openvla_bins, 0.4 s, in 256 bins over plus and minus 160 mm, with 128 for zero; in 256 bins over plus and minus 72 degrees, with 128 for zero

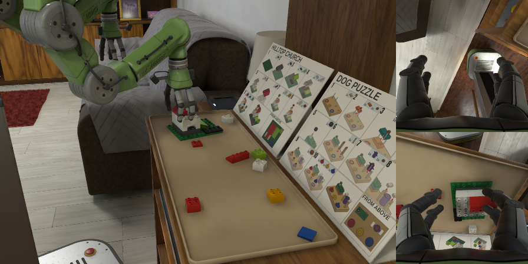R -60 -66 1199, 1 89 46, -43 -41 80, 76, tips 19 -46 146, 18 46 146, -18 50 144, -18 -48 147. L -334 -281 1452, 0 91 41, 56 34 -75, 126, tips 18 74 147, 18 -74 147, -18 -74 147, -18 74 147. Base. Camera 523, 0 -91 -41

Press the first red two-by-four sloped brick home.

129 105 123 128 128 128 153 128 128 128 128 128 128 128 129 129 128 128 128 129 128 129 128 128 128 255 128 128 128 128 128 128 128 128 128 128 128 128 128 128 128
